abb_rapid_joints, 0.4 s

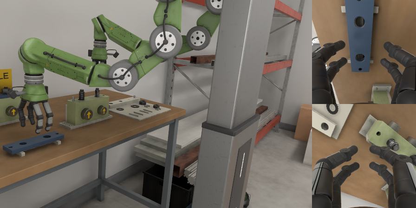R joints -22 23 31 60 119 150 15, 560 1 174, 0 1 -100, -58 81 0, 20, tips 19 -18 146, 18 18 147, -18 18 146, -18 -17 146. L joints 31 -5 39 71 131 133 -80, 436 414 68, 0 0 -100, 100 0 0, 70, tips 18 44 147, 18 -42 147, -18 -42 147, -18 43 147. Torso joints 833. Base. Camera -428 957 426, 54 -80 -25, -81 -58 9
T_ROB_R: MoveAbsJ [-22.2,22.9,30.8,60.1,118.5,150.1,14.8], vmax, fine, tool0;
T_ROB_R: g_MoveTo 20.3;
T_ROB_R: Set_thumb [18.6,-18.2,146.5];
T_ROB_R: Set_index [18.4,18.1,146.6];
T_ROB_R: Set_middle [-18.4,17.9,146.4];
T_ROB_R: Set_ring [-18.4,-17.5,146.1];
T_ROB_L: MoveAbsJ [31.5,-4.7,39.0,70.9,131.0,133.2,-80.3], vmax, fine, tool0;
T_ROB_L: g_MoveTo 70.1;
T_ROB_L: Set_thumb [18.4,43.6,147.1];
T_ROB_L: Set_index [18.4,-42.5,146.9];
T_ROB_L: Set_middle [-18.4,-42.5,146.9];
T_ROB_L: Set_ring [-18.4,42.6,146.8];
Set_torso [833.0];
Set_base [0.0,0.0,0.0];

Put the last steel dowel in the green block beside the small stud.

T_ROB_R: MoveAbsJ [-9.5,21.2,26.2,63.5,123.1,143.9,18.3], vmax, fine, tool0;
T_ROB_R: Set_thumb [18.6,-18.2,147.0];
T_ROB_R: Set_index [18.4,17.9,146.7];
T_ROB_R: Set_middle [-18.4,18.1,146.3];
T_ROB_R: Set_ring [-18.4,-17.7,146.2];
T_ROB_L: g_MoveTo 70.3;
T_ROB_L: Set_thumb [18.4,43.4,147.1];
T_ROB_L: Set_index [18.4,-42.8,146.9];
T_ROB_L: Set_middle [-18.4,-42.8,146.9];
T_ROB_L: Set_ring [-18.4,42.9,146.9];
Set_base [0.1,0.0,0.0];
